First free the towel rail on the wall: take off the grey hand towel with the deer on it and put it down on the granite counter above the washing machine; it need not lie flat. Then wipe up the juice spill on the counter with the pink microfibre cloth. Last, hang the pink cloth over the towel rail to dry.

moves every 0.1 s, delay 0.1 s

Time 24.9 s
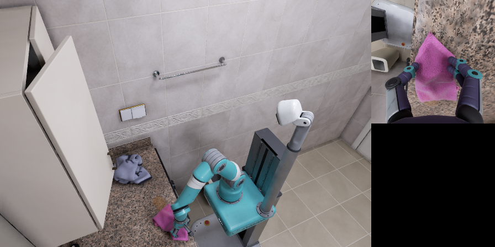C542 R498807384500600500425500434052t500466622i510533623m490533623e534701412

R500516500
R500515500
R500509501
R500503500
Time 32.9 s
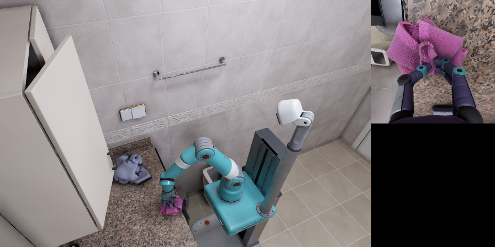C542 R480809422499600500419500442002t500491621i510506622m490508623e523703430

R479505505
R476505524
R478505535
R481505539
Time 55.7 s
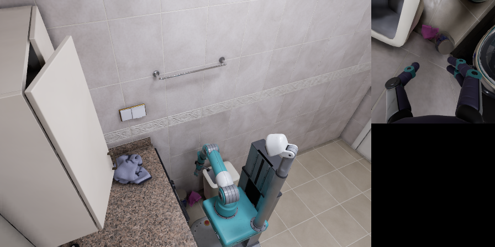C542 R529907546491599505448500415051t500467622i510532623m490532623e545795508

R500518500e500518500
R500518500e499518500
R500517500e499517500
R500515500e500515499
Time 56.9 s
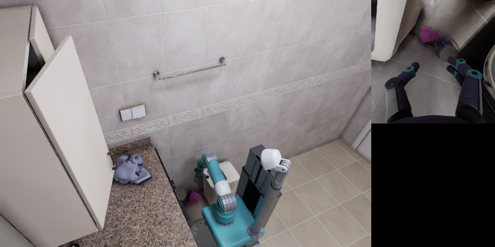C542 R529932546491599505448500415051t500467622i510532623m490532623e545821508

R500518500e500518500
R500518500e499518500
R500516500e500516500
R500516500e500516499
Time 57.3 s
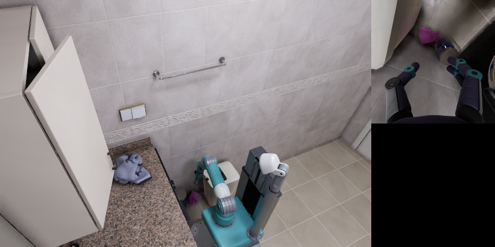C542 R529939546491599505448500415051t500467622i510532623m490532623e545828508

R500519500e500520499
R500523500e499523500
R500520500e499520500
R500518500e500518500
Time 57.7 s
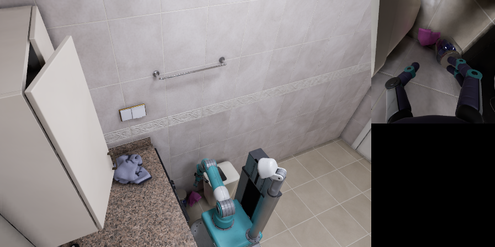C542 R529947546491599505448500415051t500467622i510532623m490532623e545837508

R500518500e500518500
R500518500e499518500
R500516500e500517500
R500516500e500516499
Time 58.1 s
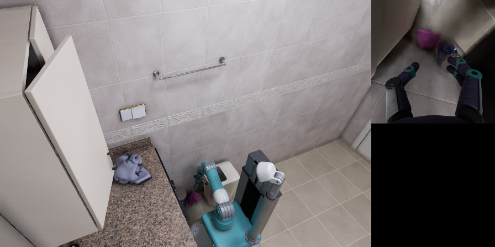C542 R529955546491599505448500415051t500467622i510532623m490532623e545844508

R500515500e500516499
R500512500e500513499
R500509499
R500505500
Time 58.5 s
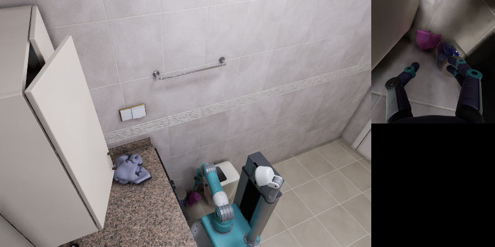C542 R529960546491599505448500415051t500467622i510532623m490532623e545849507

hold
hold
R500501499
hold
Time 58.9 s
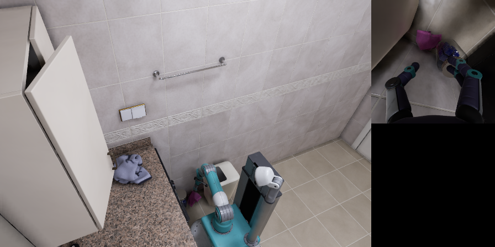C542 R529960546491599505448500415051t500467622i510532623m490532623e545850507

hold
R500501500e500502500
R500504500e500505500
R500510500e500510500
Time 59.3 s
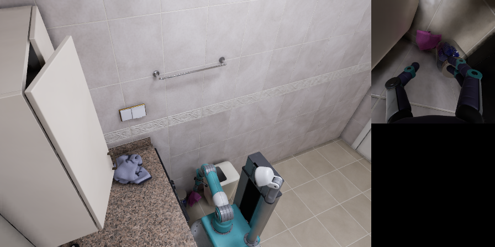C542 R529961546491599505448500415051t500467622i510532623m490532623e545850507

R500516500e499516500
R500523500e499522500
R500526500e499526501
R500522500e500522500
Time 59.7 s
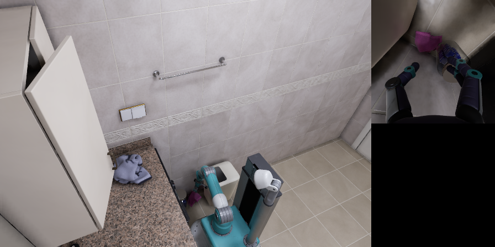C542 R529968546491599505448500415051t500467622i510532623m490532623e545856508

R500521500e500522500
R500523500e500523500
R500524500e499524500
R500522500e500523500
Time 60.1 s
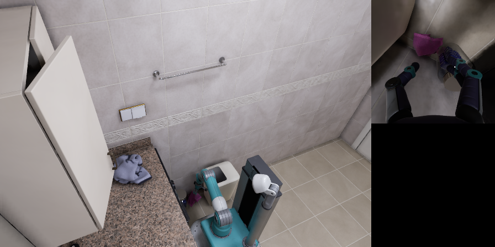C542 R529979546491599505448500415051t500467622i510532623m490532623e545868508

R500522500e500522500
R500522500e500522500
R500522500e500522500
R500522500e500523500
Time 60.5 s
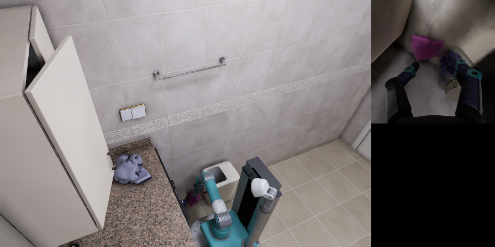C542 R529988546491599505448500415051t500467622i510532623m490532623e545877508

R500522500e500522500
R500521500e500522500
R500521500e500522500
R500521500e500521500
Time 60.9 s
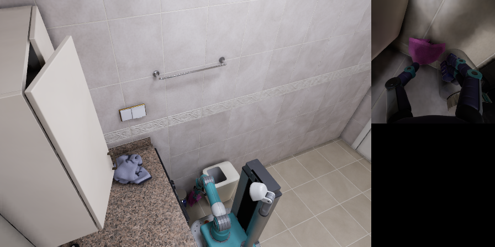C542 R529997546491599505448500415051t500467622i510532623m490532623e545886508

R500517500e500518500
R500512500e500513499
hold
hold
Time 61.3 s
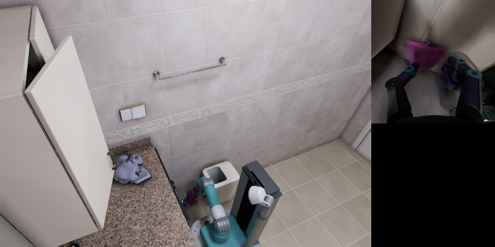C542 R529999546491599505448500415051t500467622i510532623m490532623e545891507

hold
hold
hold
R497510501500498500500t500502500i500498500m500498500
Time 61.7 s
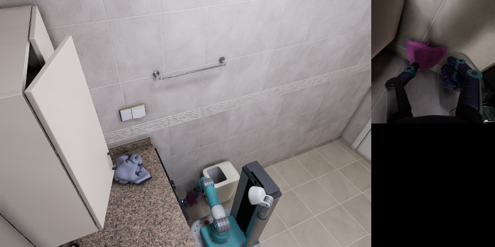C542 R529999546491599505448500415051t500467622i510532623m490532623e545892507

R494521501500496500500t500509499i500494499m500493499
R491533501500495499500t500504500i500497500m500497500
R489539502500494500500t500510498i500492499m500492499
R489539502501494500500t500497501i500501501m500502501
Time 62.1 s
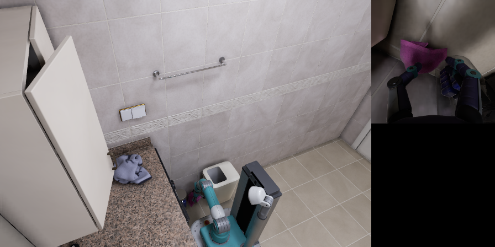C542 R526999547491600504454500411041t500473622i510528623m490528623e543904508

R491533502501495500500
R493526501t500494501
R495520501500499500500i500502500m500502500
R495517501500499500500
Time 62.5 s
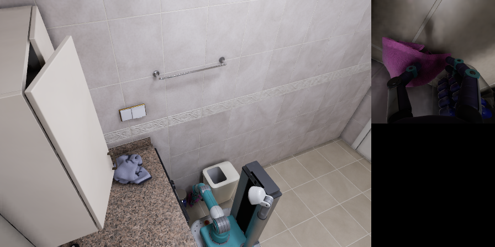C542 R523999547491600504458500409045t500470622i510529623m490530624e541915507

R496517502
R496517501
R496515501
R497509500
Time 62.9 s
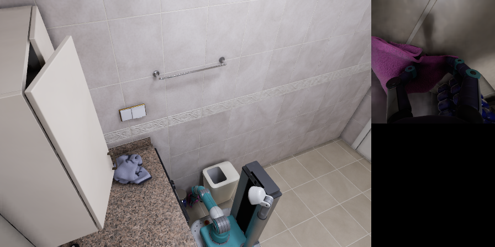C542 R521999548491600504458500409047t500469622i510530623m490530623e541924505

hold
Rt500504501i500495500m500495500
R500504499
Ri500495500m500495500
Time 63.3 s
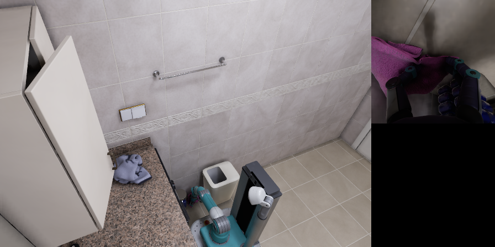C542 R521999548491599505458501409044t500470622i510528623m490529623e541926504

Rt500505501i500495500m500495500
Ri500495500m500494500
Rt500502500i500495500m500494500
Rt500499500i500495500m500494500
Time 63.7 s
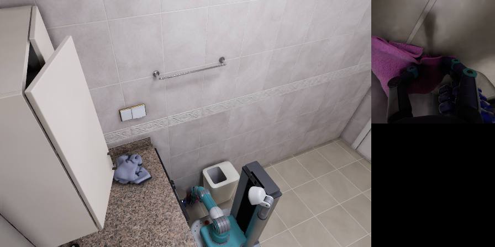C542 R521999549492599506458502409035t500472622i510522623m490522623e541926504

Ri500495500m500494500
Ri500495500m500494500
R499504498i500495500m500494500
Ri500495500m500494500
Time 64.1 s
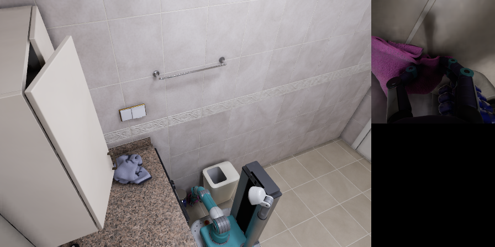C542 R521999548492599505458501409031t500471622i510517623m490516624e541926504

Ri500495500m500494500
Rt500500501i500495500m500494500
Ri500494500m500494500
Ri500494500m500493500
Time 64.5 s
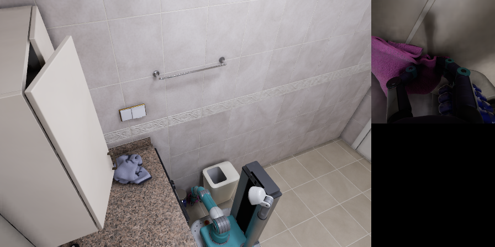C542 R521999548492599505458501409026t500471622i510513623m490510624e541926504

Ri500494500m500493500
Ri500494500m500493499
Ri500494500m500492499
Ri500494500
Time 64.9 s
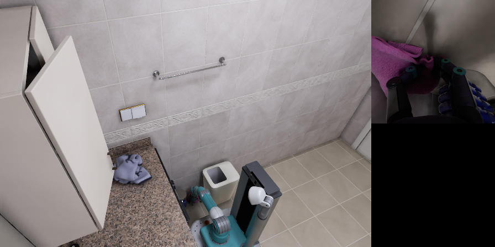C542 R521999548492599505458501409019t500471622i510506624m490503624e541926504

Ri500494499
Rt500507499i500494497m500494497
Rt500522494i500485491m500484490
Rt500534486i500478485m500476483
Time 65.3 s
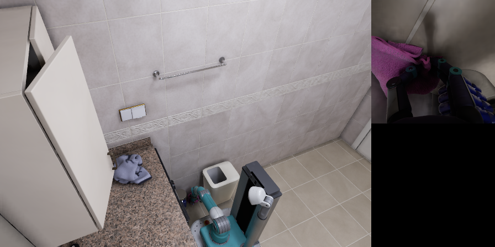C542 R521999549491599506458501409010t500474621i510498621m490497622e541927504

Rt500535484i500478485m500476483
hold
hold
hold
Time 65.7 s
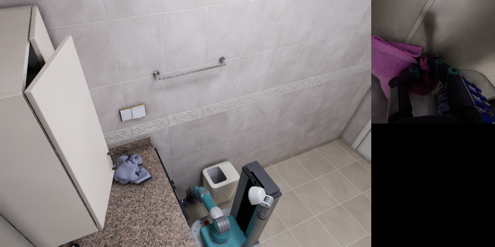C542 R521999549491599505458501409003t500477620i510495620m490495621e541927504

hold
Rt500532484
hold
hold
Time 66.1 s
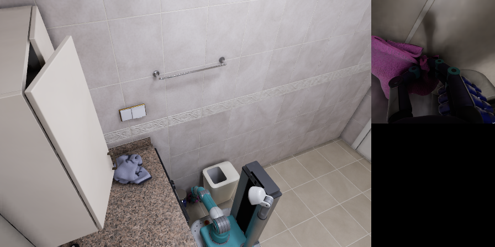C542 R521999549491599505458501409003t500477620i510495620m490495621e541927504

hold
hold
hold
hold
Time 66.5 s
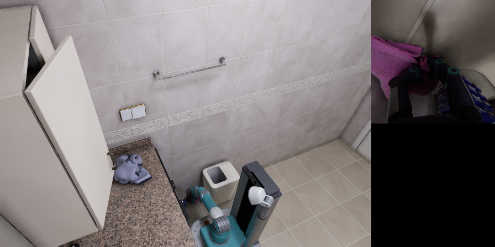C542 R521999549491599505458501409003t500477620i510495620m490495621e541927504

hold
R500501497
R500499497e501498499
R500495498e501495499
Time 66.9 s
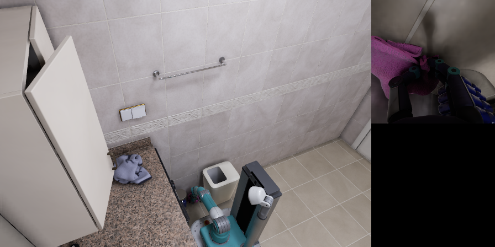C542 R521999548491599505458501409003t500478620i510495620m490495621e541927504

R501490499i500480486e501491499
R501486499e501486500
R500482500e501483500
R500480500e500479500
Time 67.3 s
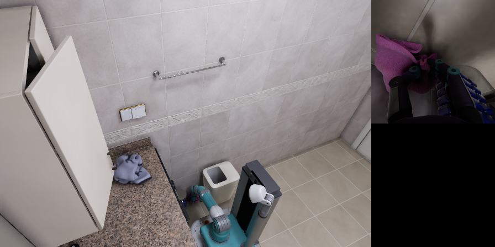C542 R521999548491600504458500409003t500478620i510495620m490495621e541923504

R500476500e500475501
R500473500e499471502
R500476500e500475501
R500480500e500480500
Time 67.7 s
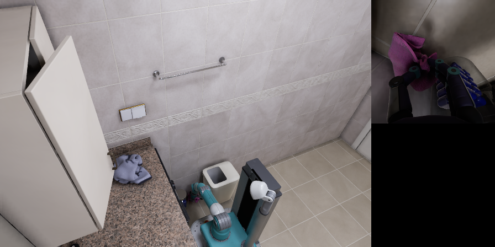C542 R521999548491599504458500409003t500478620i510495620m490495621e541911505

R500481500e500481500
R500481500e500481500
R500481500e500480500
R500482500e500482500
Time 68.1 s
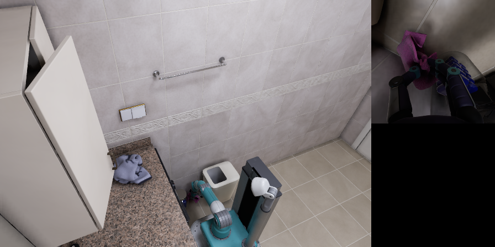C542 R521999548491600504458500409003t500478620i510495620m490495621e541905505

R500482500e500482500
R500482500e500482500
R500483500e500483499
R500482500e500482499
